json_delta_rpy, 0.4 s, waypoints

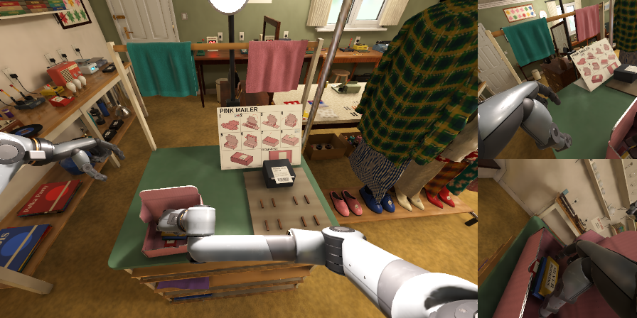R 444 186 848, 33 7 -94, 23 96 15, 63, tips 17 -8 123, 28 100 125, 6 44 75, -13 40 66. L 546 339 1073, 3 -37 -93, -95 26 -14, 40, tips 17 -7 124, 27 -85 125, 6 -44 75, -13 -40 67. Base. Head -6 43. Camera 133 -8 1453, 73 -7 -68, -10 -100 0

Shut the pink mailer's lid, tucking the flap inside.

{"right": {"position": {"x": -20.9, "y": -4.0, "z": 28.3}, "thumb": {"thumb_x": 0.0, "thumb_y": 0.0, "thumb_z": 0.3}, "index": {"index_x": 0.2, "index_y": -0.6, "index_z": 0.0}, "middle": {"middle_x": 0.0, "middle_y": 0.0, "middle_z": 0.3}, "ring": {"ring_x": -0.2, "ring_y": -0.1, "ring_z": -0.5}}, "left": {"position": {"x": -0.2, "y": 0.0, "z": 0.1}, "thumb": {"thumb_x": 0.8, "thumb_y": -0.2, "thumb_z": 0.0}, "index": {"index_x": 0.3, "index_y": -0.6, "index_z": 0.0}, "middle": {"middle_x": 0.0, "middle_y": -0.2, "middle_z": 0.3}, "ring": {"ring_x": -0.1, "ring_y": 0.2, "ring_z": -0.2}}, "head": {"pan": 0.1, "tilt": 0.0}}
